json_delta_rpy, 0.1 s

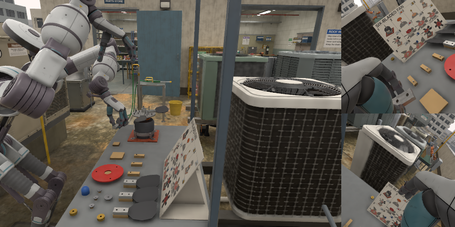R 618 -273 564, 0 0 -100, 100 0 0, 119, tips 21 -14 152, 30 130 154, 6 130 155. L 574 -73 173, 0 -1 -100, -94 34 0, 18, tips 22 -40 153, 34 -78 154, 9 -78 154. Base. Camera 752 -1294 637, 10 94 -31, 99 -10 2

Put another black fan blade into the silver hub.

{"left": {"position": {"x": 2.4, "y": 26.8, "z": 10.0}, "rotation": {"roll": 0.1, "pitch": -0.2, "yaw": 8.4}, "grip": 0.03}}
